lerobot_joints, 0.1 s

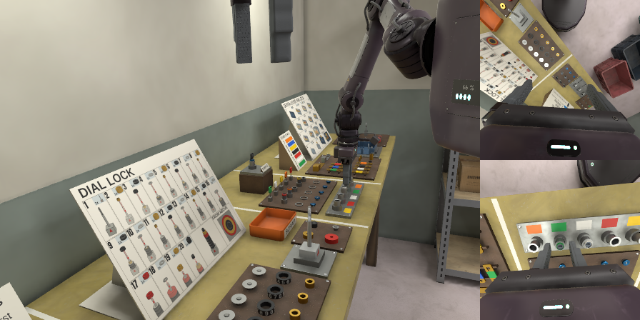R joints 43 128 -122 104 -16 14 109, -24 -600 45, 0 0 -100, 69 72 0, 36. L joints 147 -10 -135 63 -77 73 147, 512 -6 476, 0 0 -100, 0 100 0, 110. Torso joints 798. Base. Camera 674 413 471, -28 -92 -27, -95 31 -6
{"right_j1.pos": 43.1, "right_j2.pos": 128.4, "right_j3.pos": -122.3, "right_j4.pos": 103.6, "right_j5.pos": -16.2, "right_j6.pos": 13.9, "right_j7.pos": 109.4, "right_grip.pos": 33, "left_j1.pos": 146.6, "left_j2.pos": -10.4, "left_j3.pos": -134.8, "left_j4.pos": 62.8, "left_j5.pos": -77.0, "left_j6.pos": 73.0, "left_j7.pos": 147.3, "left_grip.pos": 100, "t1.pos": 797.7, "forward.pos": 0.0, "left.pos": 0.0, "turn_left.pos": 0.0}

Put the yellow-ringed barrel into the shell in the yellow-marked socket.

{"right_j1.pos": 41.8, "right_j2.pos": 129.5, "right_j3.pos": -119.8, "right_j4.pos": 104.2, "right_j5.pos": -17.5, "right_j6.pos": 14.8, "right_j7.pos": 109.6, "right_grip.pos": 33, "left_j1.pos": 146.6, "left_j2.pos": -10.4, "left_j3.pos": -134.8, "left_j4.pos": 62.8, "left_j5.pos": -77.0, "left_j6.pos": 73.0, "left_j7.pos": 147.3, "left_grip.pos": 100, "t1.pos": 797.7, "forward.pos": 0.1, "left.pos": 0.1, "turn_left.pos": 0.0}
